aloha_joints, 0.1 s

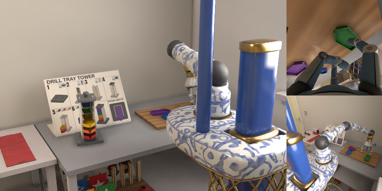R joints 3 78 -56 62 49 78 122, 523 -279 66, -27 1 -96, -96 -12 27, 66, tips 0 28 103, 41 24 147, -41 24 147. Torso joints 585. Base. Camera -951 909 688, 83 -47 -29, -50 -87 -2
[0.055, 1.364, -0.983, 1.073, 0.850, 1.357, 2.129, 0.46, 0.000, 0.028, 0.103, 0.041, 0.024, 0.147, -0.041, 0.024, 0.147, 0.585, 0.000, 0.000, 0.000]

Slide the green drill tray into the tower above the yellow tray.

[0.193, 1.449, -1.001, 0.810, 0.845, 1.471, 2.322, 0.46, 0.000, 0.028, 0.102, 0.040, 0.023, 0.147, -0.041, 0.023, 0.147, 0.585, 0.000, 0.000, 0.000]
